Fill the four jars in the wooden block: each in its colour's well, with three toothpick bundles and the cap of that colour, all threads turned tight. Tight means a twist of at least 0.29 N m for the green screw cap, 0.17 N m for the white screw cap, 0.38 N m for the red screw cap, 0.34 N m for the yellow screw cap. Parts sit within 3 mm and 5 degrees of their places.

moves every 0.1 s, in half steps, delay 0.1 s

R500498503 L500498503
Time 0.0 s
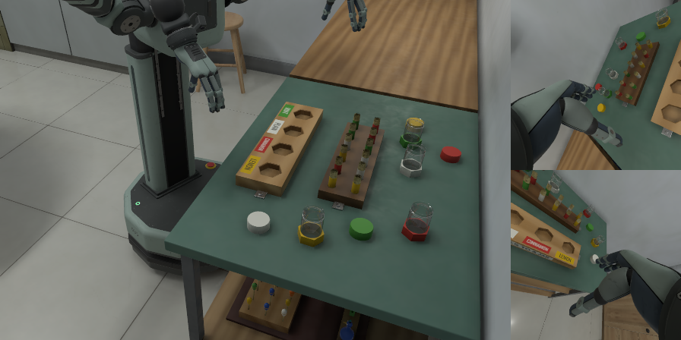C537 R476619473500600500569501428081t513490603i518589604m503590605r489590602e393559500 L556597531500600500431500573080t513510603i518411604m503411605r489410602e530541616

B502497498
B509491493
B518481485
B527472478
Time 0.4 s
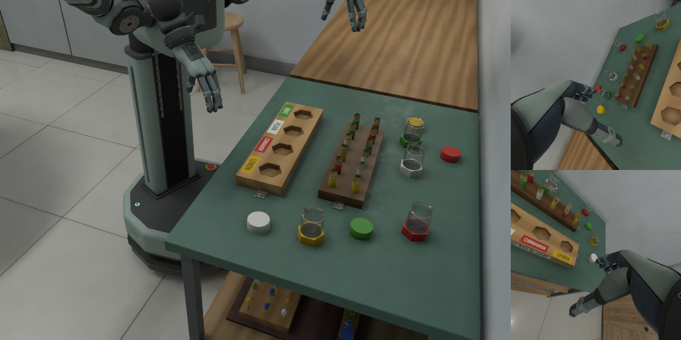C537 R473618469499600500568500426081t513490603i518589604m503590605r489590602e391559496 L555596525500600500433500574080t513510603i518411604m503411605r489410602e530541609

B534464472
B539458467
B542453464
B544452463
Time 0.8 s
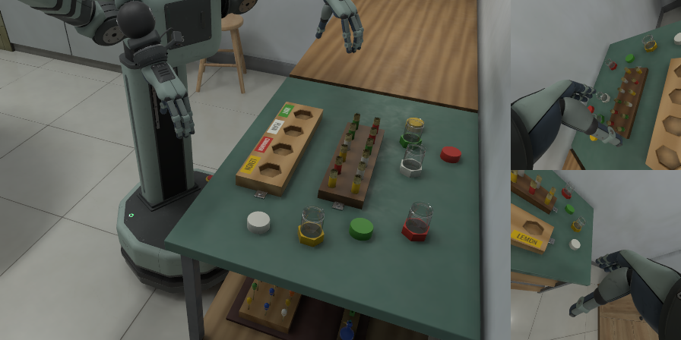C537 R458620441499600501560501420081t513490603i518589604m503590605r489590602e379559478 L545597490500600501440499580080t513510603i518411604m503411605r489410602e528541577

B544452463
B541455464
B537459468
B532465473
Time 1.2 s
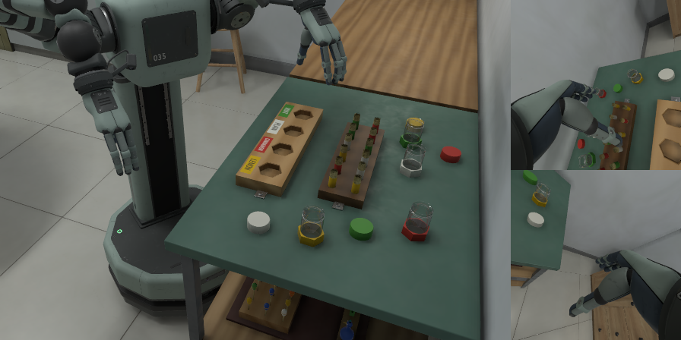C537 R438620414500600501552501414081t513490603i518589604m503590605r489590602e363559459 L529597453500600501448499586080t513510603i518411604m503411605r489410602e522541543

B525473479
B517482486
B508492493
hold
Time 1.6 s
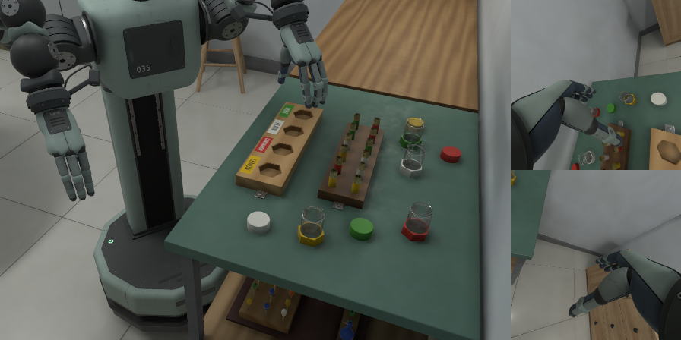C537 R428620403500600501548501412081t513490603i518589604m503590605r489590602e356559451 L521597437500600501452499588080t513510603i518411604m503411605r489410602e519541528

hold
hold
hold
hold
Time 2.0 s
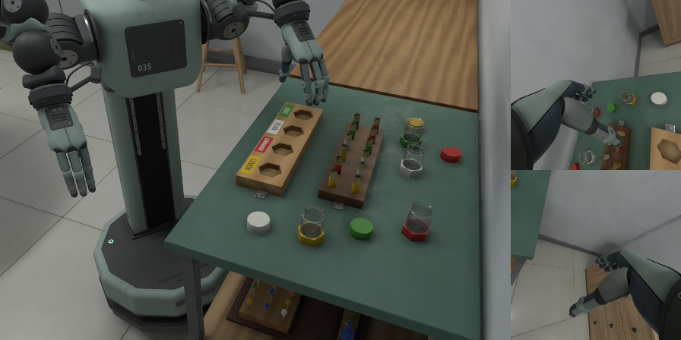C537 R429619404500600500548501412081t513490603i518589604m503590605r489590602e356559452 L521596439500600500452500588080t513510603i518411604m503411605r489410602e518541528

hold
hold
hold
hold
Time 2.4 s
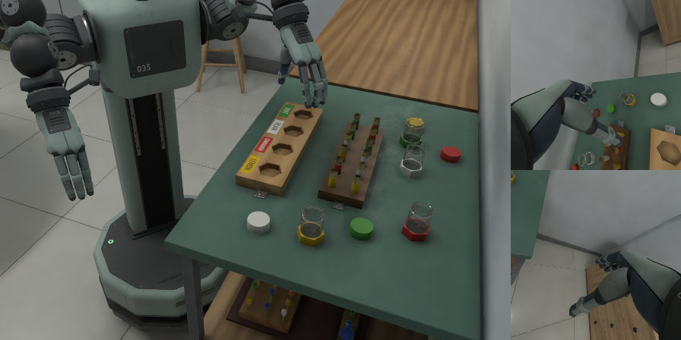C537 R429619404500600501548501412081t513490603i518589604m503590605r489590602e356559451 L521597438500600501452500588080t513510603i518411604m503411605r489410602e518541528

Lr500504501
Li501500500m501500500r500524499
Li502500500r501550481
Lm502500500r502549460
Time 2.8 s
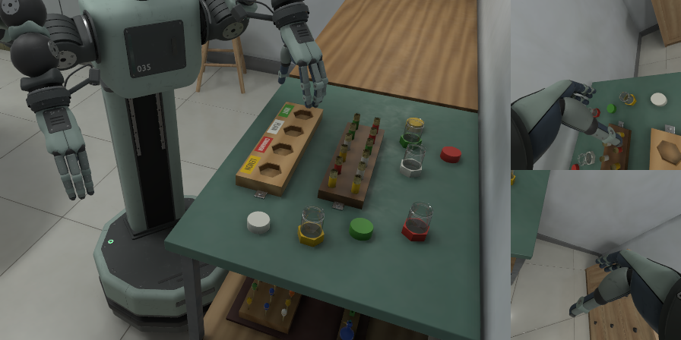C537 R429619403500600501548501412081t513490603i518589604m503590605r489590602e356559451 L521597438500600501452500588080t513510603i519411604m504411605r489439599e518541528

Lr502528457
Lr501507473
hold
Lr500500497
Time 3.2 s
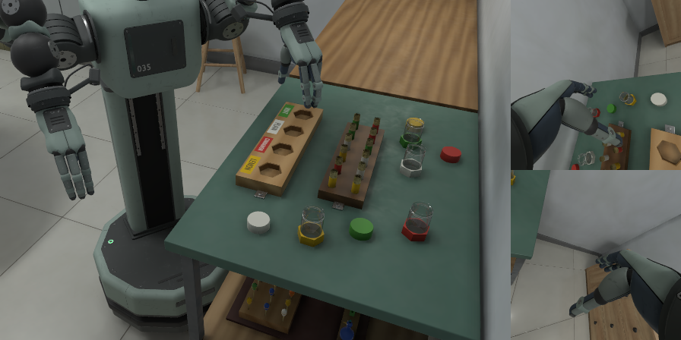C537 R429619404500600501548501412081t513490603i518589604m503590605r489590602e356559451 L521597438500600501452500588080t513511603i520411604m506411605r491467557e518541528

L502504499500502500500t500497501i500505501m500503500
L504518492500504500500t500494501i500508501m500506500
L510538480500508500500t500491501m500509500
L517564463500514500500i500505500m500506500
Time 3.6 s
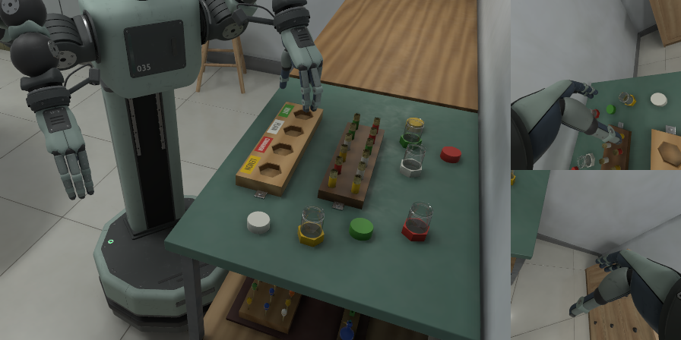C537 R428619404500600500548501412081t513490603i518589604m503590605r489590602e356559451 L522601436500600501455499589074t513504605i520419605m505417605r491467556e520543526

L522584449498520501500t500495500i500505500m500505500
L525596442498524501500i500502500m500501500
L525598442498524501500t500493501i500503501m500504500r500499499
L525598442500524500500t500499500i500501500m500501500
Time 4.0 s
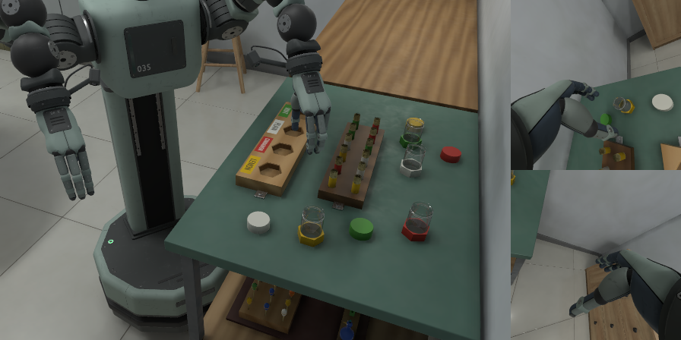C537 R429619403500600501548501412081t513490603i518589604m503590605r489590602e356559451 L527620424500600501470499595064t513499605i520422606m505421605r491466556e525553515

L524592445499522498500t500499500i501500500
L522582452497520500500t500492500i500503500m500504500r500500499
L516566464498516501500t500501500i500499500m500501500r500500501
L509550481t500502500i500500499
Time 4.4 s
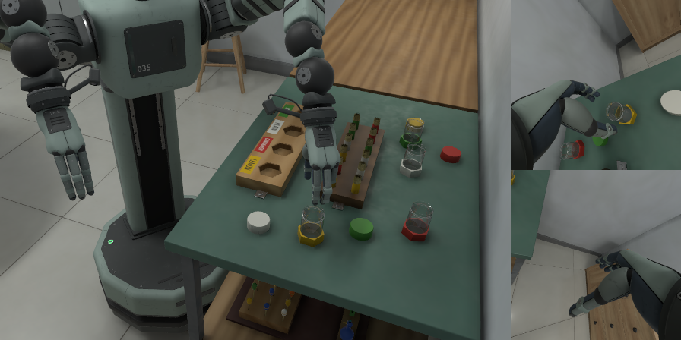C537 R429619403500600501548501412081t513490603i518589604m503590605r489590602e356559451 L531638413500600501484499599057t513494605i520424606m505424605r491466555e527566505

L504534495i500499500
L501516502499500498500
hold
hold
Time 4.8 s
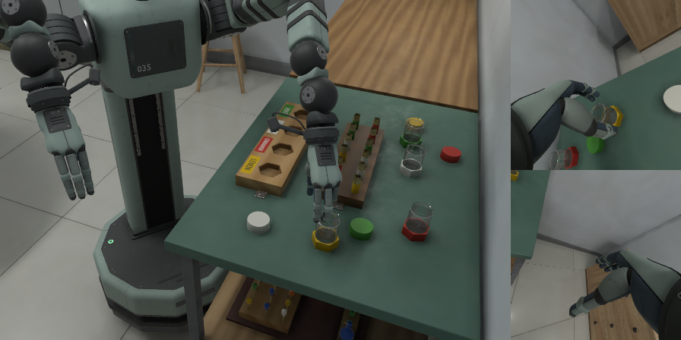C537 R429619404500600501548501412081t513490603i518589604m503590605r489590602e356559451 L532643412500600501485499599061t513497605i520423606m505423605r491466556e528568503

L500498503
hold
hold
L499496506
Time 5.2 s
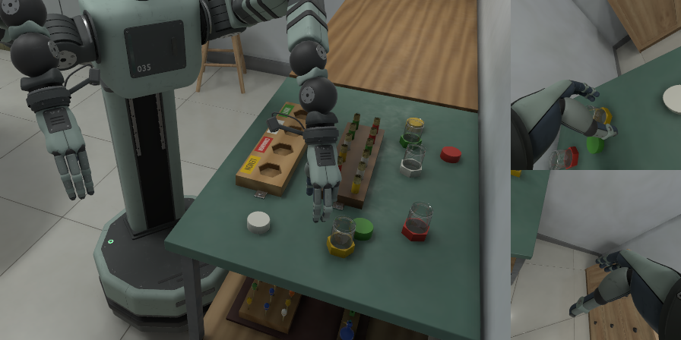C537 R429619403500600501548501412081t513490603i518589604m503590605r489590602e356559451 L532643412500600501485499599061t513498605i520423606m505423605r491466556e528568503

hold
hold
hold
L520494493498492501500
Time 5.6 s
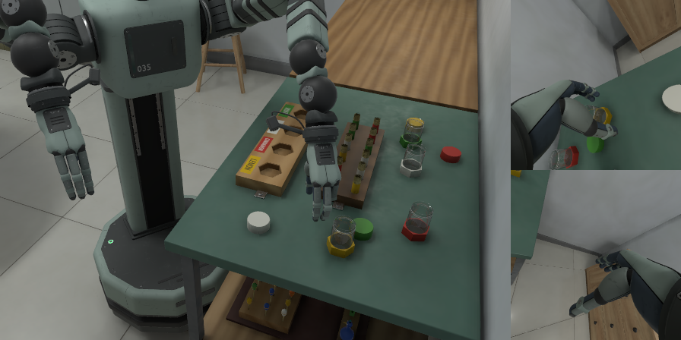C537 R429619404500600501548501412081t513490603i518589604m503590605r489590602e356559451 L532642413500600501485499599061t513498605i520423606m505423605r491466556e528568503

L539486482498480501500
L560482471500470500500
L568484465500464500500
L549504476500474500500
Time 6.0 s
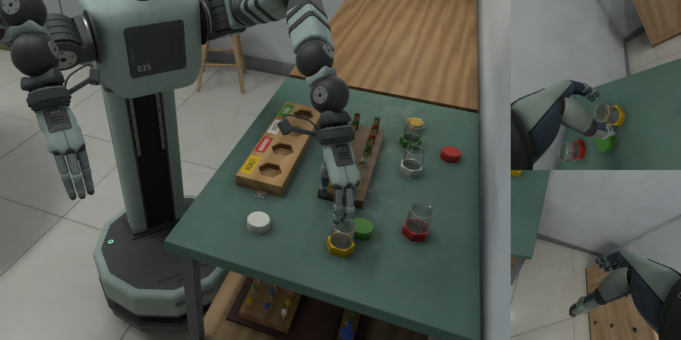C537 R429619404500600501548501412081t513490603i518589604m503590605r489590602e356559451 L543639407500600500466500594061t513498605i520423606m505423605r491466556e524572498

L523522491500488500500
L507520500500496500500
L502506503
hold
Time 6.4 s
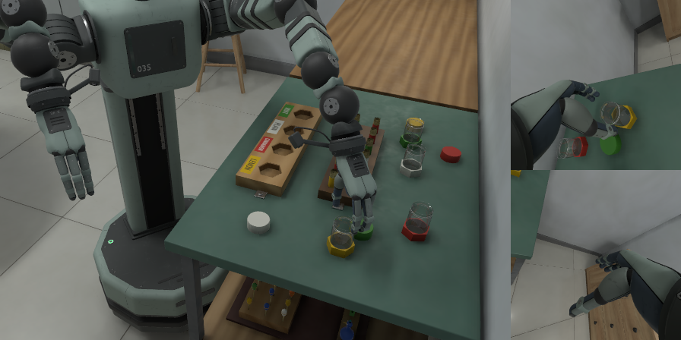C537 R429619404500600501548501412081t513490603i518589604m503590605r489590602e356559452 L546643405500600501461499592061t513498605i520423606m505423605r491466556e523576495

hold
L498510504499500498500m500502500
L498522504499498498500t500497500i500503500m500505500
L498528504m500505500
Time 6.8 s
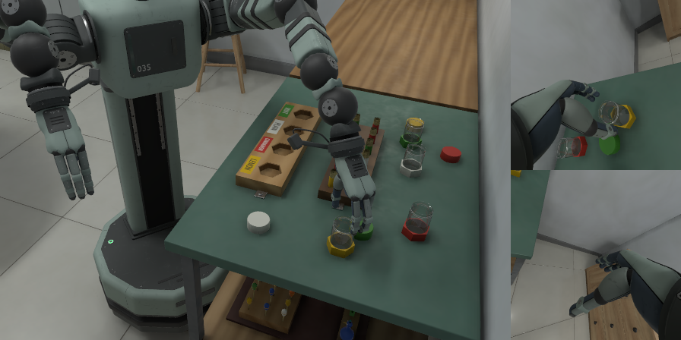C537 R429619404500600501548501412081t513490603i518589604m503590605r489590602e356559451 L546645405500600500461500592060t513497605i520424606m505425605r491466556e523576495

L500528503i500503500m500505500
L501526504t500497500i500503500m500505500
L501522504i500503500m500505500
L500514503t500497500i500503500m500505500
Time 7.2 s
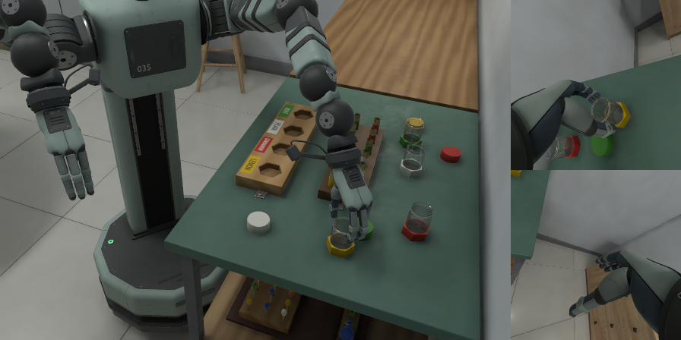C537 R429619403500600501548501412081t513490603i518589604m503590605r489590602e356559451 L546651405500600500460500592051t513494605i520428606m505432605r491466556e524579494

L500508503t500497500i500503500m500505500
L500504503i500504500m500505500
Lt500497500i500504500m500505500
Lt500497500i500504500m500505500
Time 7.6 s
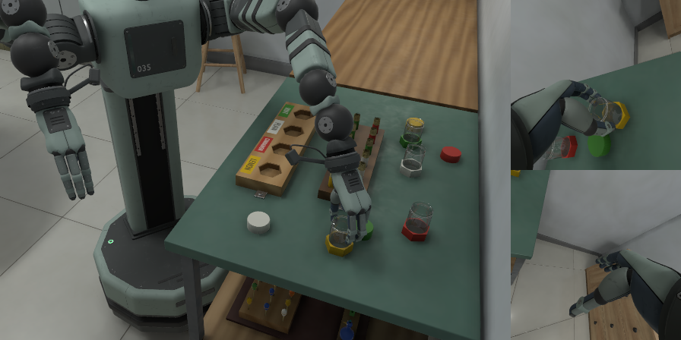C537 R429619404500600501548501412081t513490603i518589604m503590605r489590602e356559451 L546652405500600500460500592043t513491605i520432606m505437605r491466556e524580494

L500496503t500496500i500505500m500505500
L499482506t500501500i500505500m500500499
L496466511i500506500m500499500
L482464533i500506500e517468527
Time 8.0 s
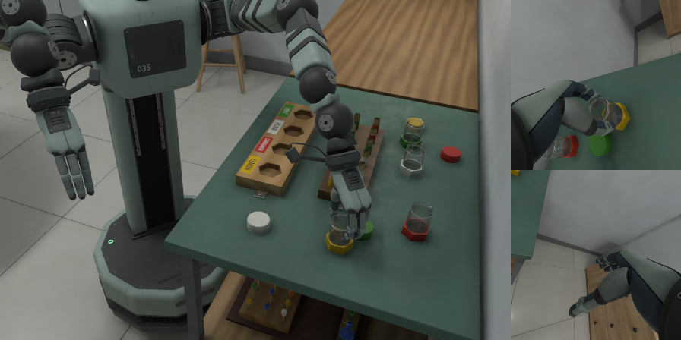C537 R429619403500600501548501412081t513490603i518589604m503590605r489590602e356559451 L545649406500600500460500592041t513492605i520438606m505438605r491466556e524577495

L465470560t500497499i500503499m500502499
L448476588t500487498i500505498m500506498r500500498
L439482602t501478497i499508498m500509497
L433486609t502478496i499510497m500509497r500500497
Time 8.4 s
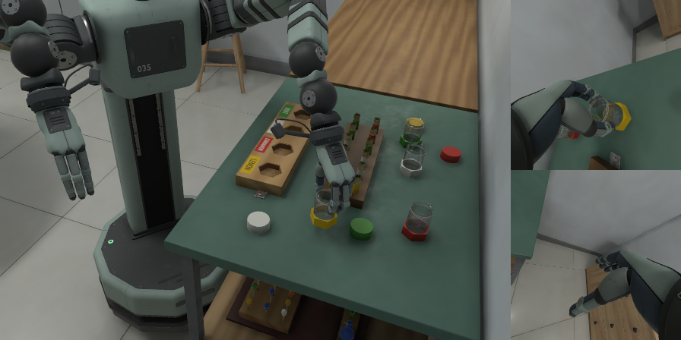C537 R429619404500600501548501412081t513490603i518589604m503590605r489590602e356559452 L536644422501600500460501592037t512490604i520439605m505440605r491466554e531566508

L432488610t502477496i498513497m499511497
L432488610r500500498e513464558
L433488609r500500498e509468553
L437488603m500510497r500500498e500470544
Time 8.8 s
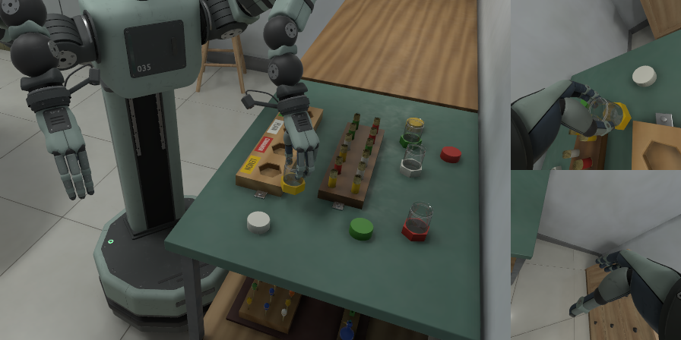C537 R429619404500600501548501412081t513490603i518589604m503590605r489590602e356559451 L521641444501600499460501592036t513490604i520440605m504441605r491466552e534557522

L444492593503498500500e493472535
L460506564r500499498
L478518534
L492516513
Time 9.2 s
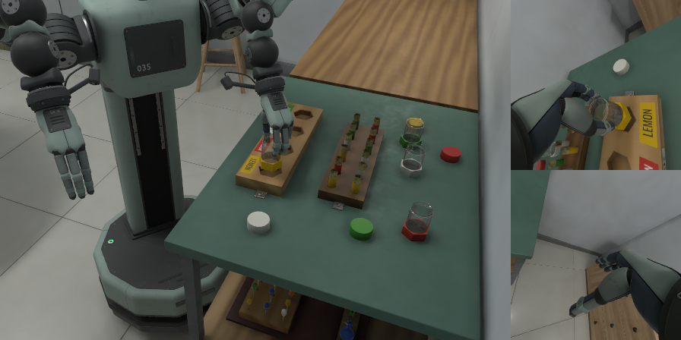C537 R428619404500600500548501412081t513490603i518589604m503590605r489590602e356559451 L513642458501600500459500591036t513490604i520440605m505441605r491465549e533553526

Lr500499498
L500500503
hold
hold
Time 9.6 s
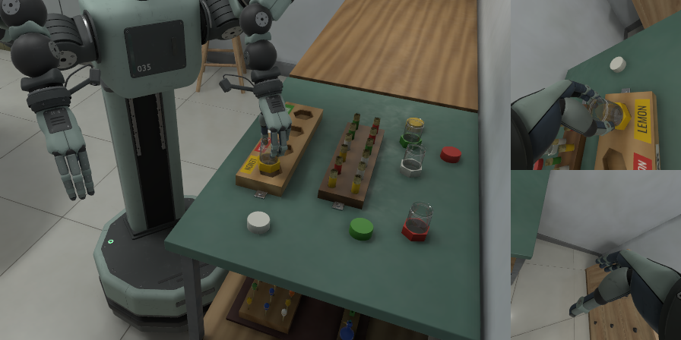C537 R429619404500600501548501412081t513490603i518589604m503590605r489590602e356559451 L513643459500600501459500591036t513490604i520440605m505441605r491464548e533553525

L504502499497500500500
L508504497495502496500
L508506497
L503506500
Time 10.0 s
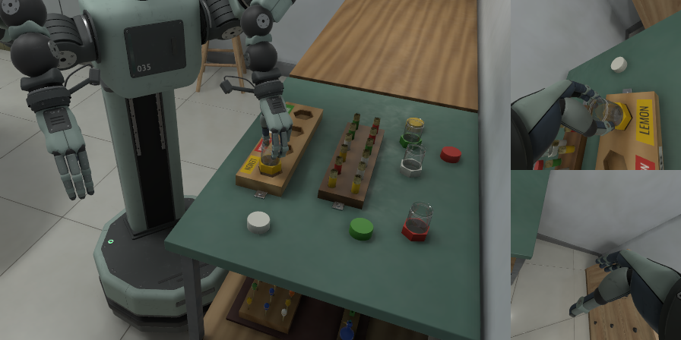C537 R429619404500600501548501412081t513490603i518589604m503590605r489590602e356559451 L514644458502600499460502592036t513490604i520440605m505441605r491464547e534554525

L498508501
L498512501
L500516503
L500518503
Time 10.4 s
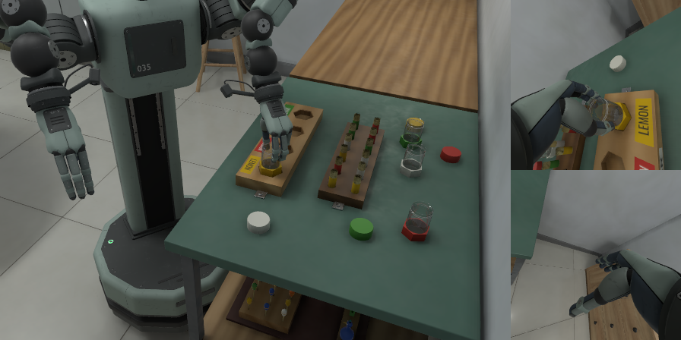C537 R429619404500600501548501412081t513490603i518589604m503590605r489590602e356559451 L514646458502600499460502592036t513490604i520440605m505441605r491464547e534555523

L500516503
L500510503
L501504502
hold
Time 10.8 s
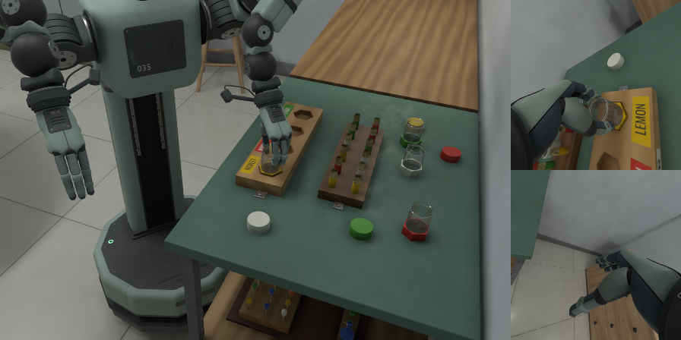C537 R429619404500600501548501412081t513490603i518589604m503590605r489590602e356559451 L514649458502600498460502592036t513490604i520440605m505441605r491464547e534556522

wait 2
L500500503t501488499i500506499m500505499
Lt500499500i500500501m500501500
Lt500501500i500499500m500499500
hold
Lt500501500i500499500m500499500
L500496503i500499500m500499500
L500480503t500504500i500495500m500495500
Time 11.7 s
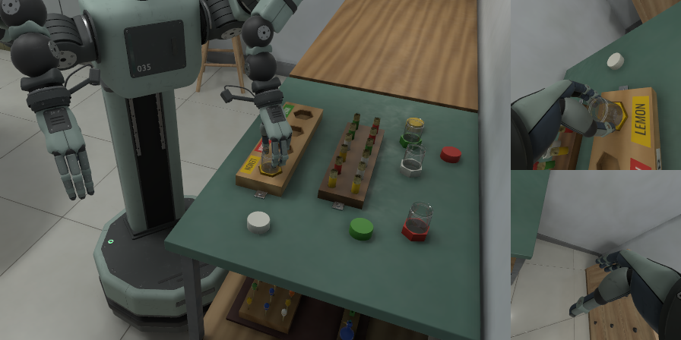C537 R429619404500600501548501412081t513490603i518589604m503590605r489590602e356559451 L514649458502600499460502592041t512492604i520437606m505439605r491464547e534556522

L501462502t500506500i500490500m500488500r500501504
L500448503t500508500i500488500m500486500r500502505
L503444500500498500500t500505500i500491500r500502506
L523460488500496500500t500501500
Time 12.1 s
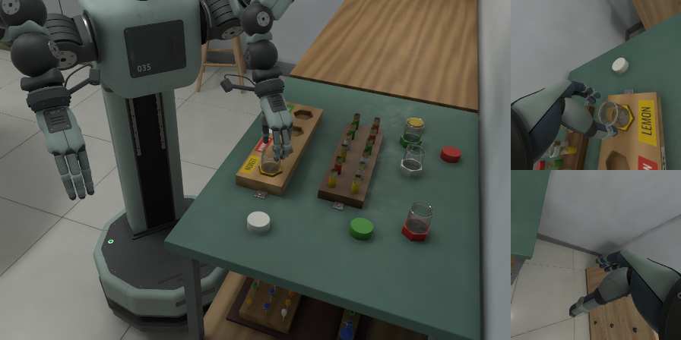C537 R429619404500600500548501412081t513490603i518589604m503590605r489590602e356559451 L514638457502600498459502591062t512500605i520425606m505424605r491466553e532552528

L547482473500494500500t500498500r500500503
L577498456501490502500t500498500
L598500445501486502500e526534488
L608500441498486501500
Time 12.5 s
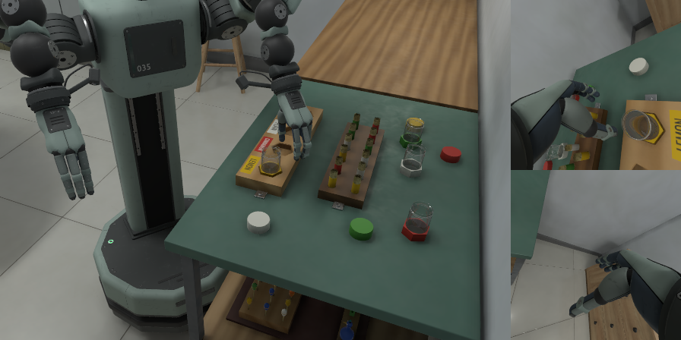C537 R429619403500600501548501412081t513490603i518589604m503590605r489590602e356559451 L528637449501600499453501588061t512498605i520424606m505424605r491466555e536555528

L608498441500486500500
L608498441500486500500
L607498439500486500500
L608498438500486500500
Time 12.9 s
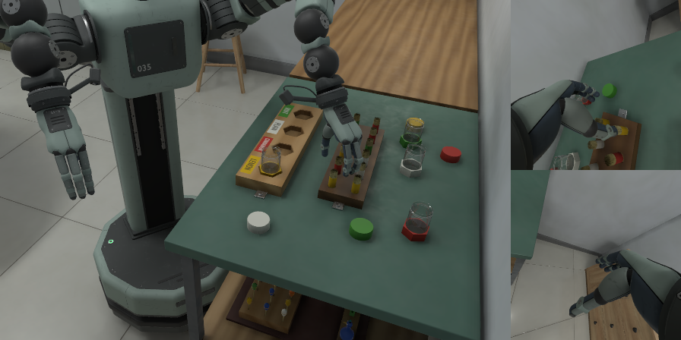C537 R429619404500600500548501412081t513490603i518589604m503590605r489590602e356559451 L551637436500600500445500583061t512498605i520424606m505424605r491466555e537562521

L608498438500484500500
L603498441497486500500
L597500446497486500500
L580500456499488498500
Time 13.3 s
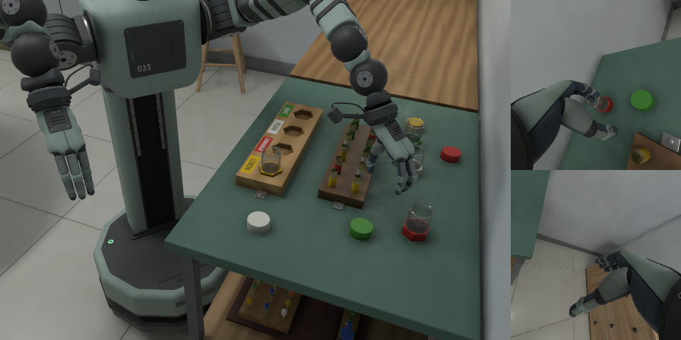C537 R429619404500600500548501412081t513490603i518589604m503590605r489590602e356559451 L573638423499600501436499577061t512498605i520424606m505424605r491466555e534572506

L559500466499492498500
L548500474499492498500e467572442
L540504480e469584448
L522514486e481572467
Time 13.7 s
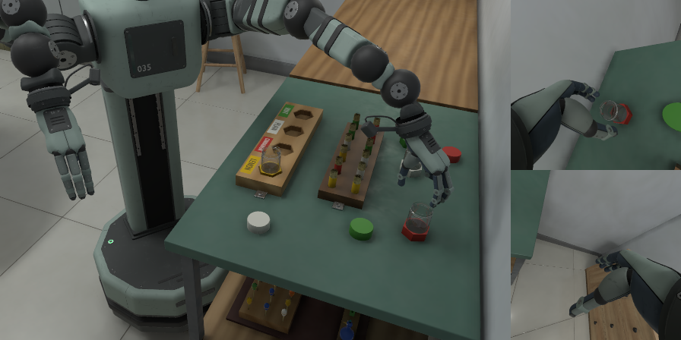C537 R429619404500600501548501412081t513490603i518589604m503590605r489590602e356559452 L584639417500600501432499574061t512498605i520424606m505424605r491466555e527587494

L509526496e492550486
L504518502498498501500e499526496
Le499514498
R500500503
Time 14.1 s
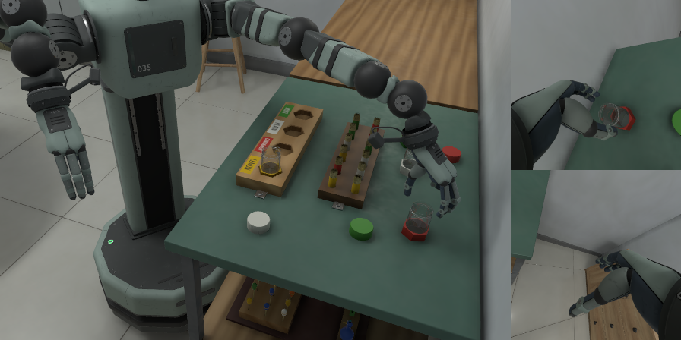C537 R429619404500600500548501412081t513490603i518589604m503590605r489590602e356559452 L586642415499600501432499573061t512498605i520424606m505424605r491466555e526593492

hold
hold
hold
L499498508
hold
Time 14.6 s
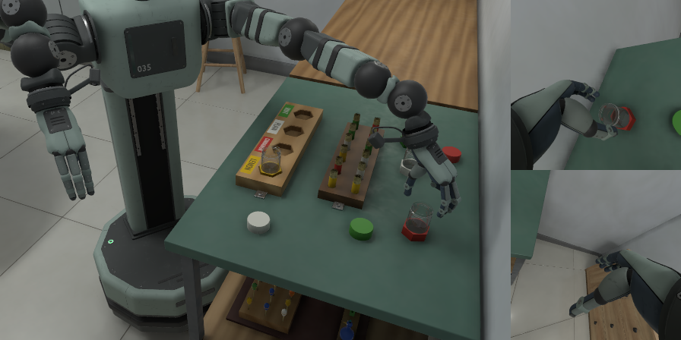C537 R429619403500600501548501412081t513490603i518589604m503590605r489590602e356559451 L586642415499600500432499573061t512498605i520424606m505424605r491466555e526592492

hold
hold
L497512510t500498500m500502500
L498522511500500497500t500495500i500503500m500505500
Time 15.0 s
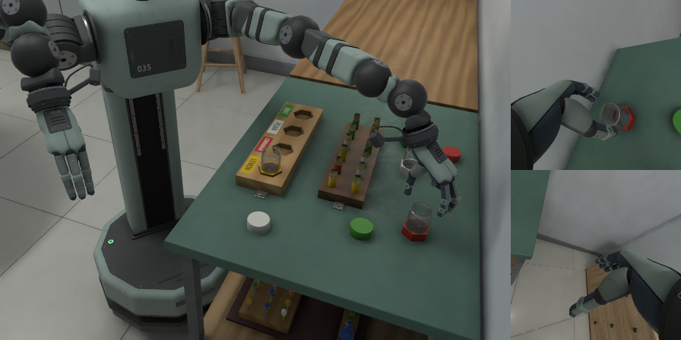C537 R429619403500600501548501412081t513490603i518589604m503590605r489590602e356559451 L586643416499600500432499573061t512498605i520424606m505424605r491466555e527591493

L500528510
L499528506t500495500i500503500m500505500
L498526504t500496500i500503500m501505500
L496520505t500496500i500503500m501505500
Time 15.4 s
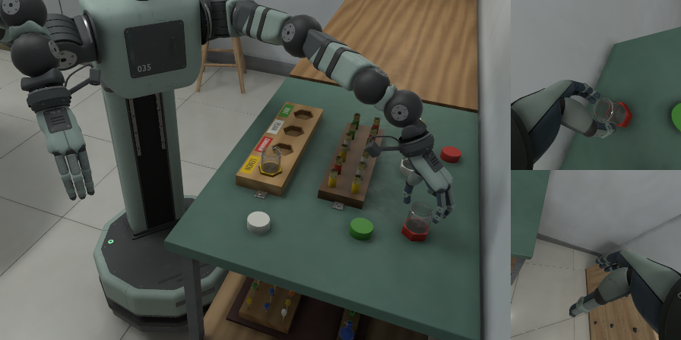C537 R429619404500600501548501412081t513490603i518589604m503590605r489590602e356559451 L586649416501600501432500573050t513492605i520428606m505430605r491466555e528592493

L496514505t500496500i500503500m500505500
L499508506t500496500i500504500m500505500
L498506504t500496500i500504500m500505500
Lt500496500i500504500m500505500
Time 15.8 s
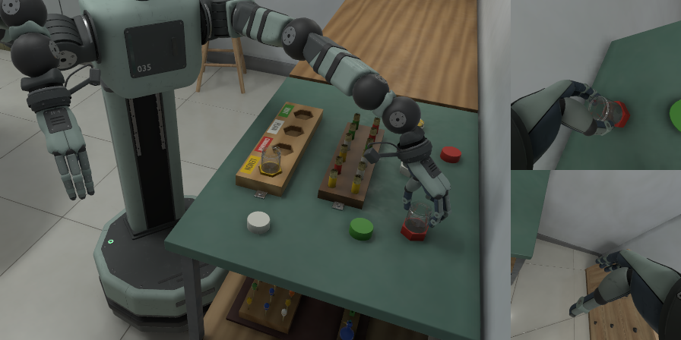C537 R429619404500600501548501412081t513490603i518589604m503590605r489590602e356559451 L586652416501600501432500573041t513488605i520432606m505436605r491466555e528594493

Lt500501500i500505500m500499500
L496496505i500505500m500499500
L495480506i500506500
L488462507t501491499i500503499m500505499
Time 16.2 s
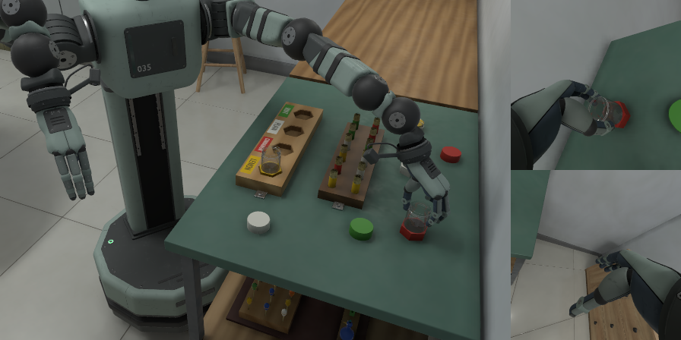C537 R429619403500600501548501412081t513490603i518589604m503590605r489590602e356559451 L586651416500600501432500573041t512490605i520437606m505436605r491466555e528592494

L458456506500504500500t501481497i499505499m500509498r500500497
L422462508500508500500t502475495i499509498m499511497e505420531
L391466511500512500500t502478495
L371466510500516500500t502478495i499512498m500512497r500500498
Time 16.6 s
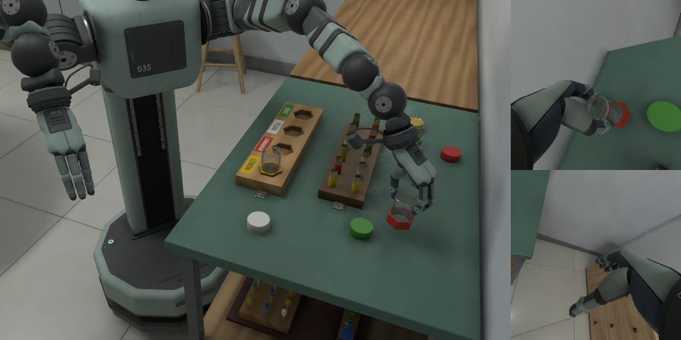C537 R429619404500600501548501412081t513490603i518589604m503590605r489590602e356559451 L571643417501600500436500577036t513486604i520436606m505438605r491466553e529576500

L361468510501518502500r500500498
L361470510501518502500r500500498
L364472511501516502500
L364470511501516502500r500499498
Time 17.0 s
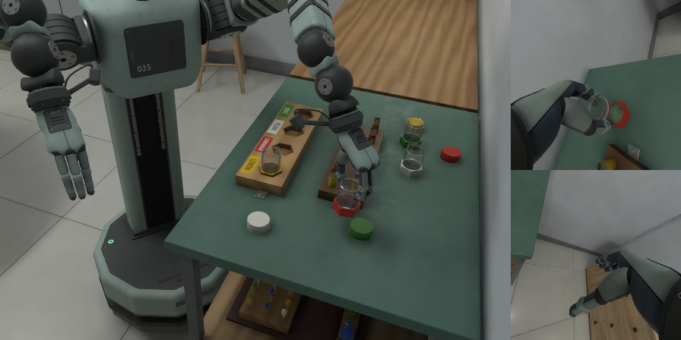C537 R429619404500600501548501412081t513490603i518589604m503590605r489590602e356559451 L543636419501600500446500584036t513486604i520437606m506438605r491466550e524562505

L364468511500518500500
L364468511500518500500
L366470510501516502500r500499498e455474493
L370470509501516502500e453478490
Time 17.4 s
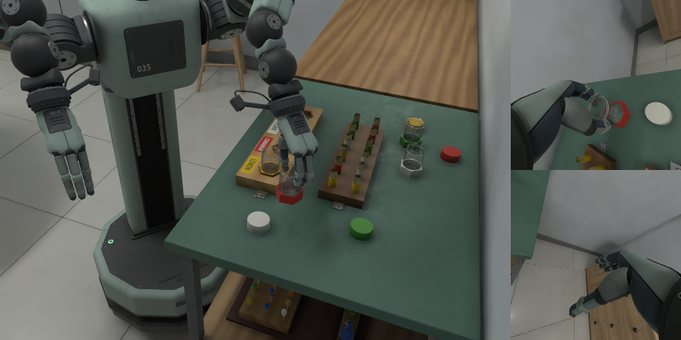C537 R428619404500600501548501412081t513490603i518589604m503590605r489590602e356559451 L510629421500600501458500591036t513486604i520437606m506438605r491464548e515554506

L396476507500512500500e458484491
L429484508500508500500
L465492506
L490496503501502502500
